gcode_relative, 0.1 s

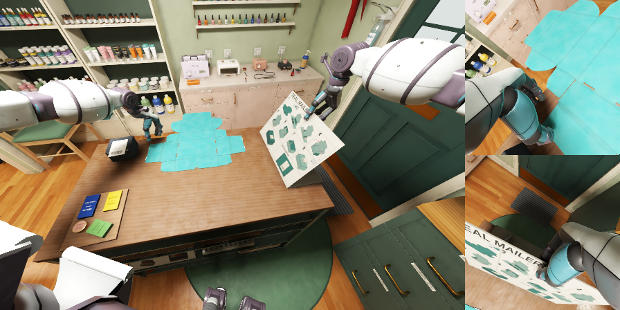R 785 -174 239, -21 53 -82, 32 -75 -57, 0, tips 21 47 153, 29 64 155, 6 66 153. L 653 627 62, -33 -2 -94, -94 -5 33, 65, tips 21 -15 154, 30 -101 155, 6 -100 155. Base. Head 14 49. Camera 112 19 660, 64 16 -75, 25 -97 0

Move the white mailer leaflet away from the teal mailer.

T1 M100 (index) -0.5 1.2 0.2
T2 G91 G1 X0.0 Y0.0 Z0.0 A0.0 B0.0 C0.0 S65.2
